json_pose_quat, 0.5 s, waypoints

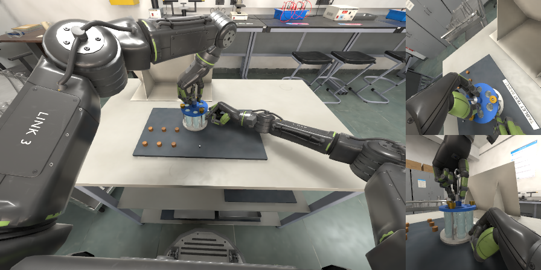R 551 3 875, -2 83 -56, 74 39 55, 0, tips 21 44 81, 17 51 125, 6 43 74, -10 41 66, -22 39 60. L 541 54 976, 1 -14 -99, 12 -98 14, 14, tips 15 -30 125, 24 -57 126, 7 -61 126, -10 -41 65, -21 -39 59. Base. Head 2 48. Camera 100 2 1275, 67 3 -74, 4 -100 0
{"right": {"position": [0.551, 0.003, 0.875], "rotation": [0.197, -0.352, -0.811, -0.423], "gripper": 0.000, "thumb": [0.021, 0.044, 0.081], "index": [0.017, 0.051, 0.125], "middle": [0.006, 0.043, 0.074], "ring": [-0.010, 0.041, 0.066], "little": [-0.022, 0.039, 0.060]}, "left": {"position": [0.541, 0.054, 0.976], "rotation": [0.069, 0.996, 0.059, 0.001], "gripper": 0.014, "thumb": [0.015, -0.030, 0.125], "index": [0.024, -0.057, 0.126], "middle": [0.007, -0.061, 0.126], "ring": [-0.010, -0.041, 0.065], "little": [-0.021, -0.039, 0.059]}, "base": [0.000, 0.000, 0.000], "head": [0.041, 0.838]}

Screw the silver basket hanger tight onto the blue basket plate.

{"right": {"position": [0.551, 0.002, 0.869], "rotation": [0.197, -0.360, -0.810, -0.420], "thumb": [0.021, 0.045, 0.080], "index": [0.016, 0.051, 0.124], "ring": [-0.010, 0.040, 0.066], "little": [-0.022, 0.039, 0.061]}, "left": {"position": [0.541, 0.052, 0.976], "rotation": [0.067, 0.913, -0.402, -0.031], "gripper": 0.000, "thumb": [0.016, -0.043, 0.121], "index": [0.022, -0.051, 0.123], "middle": [0.006, -0.053, 0.123], "ring": [-0.010, -0.040, 0.060], "little": [-0.021, -0.039, 0.055]}}
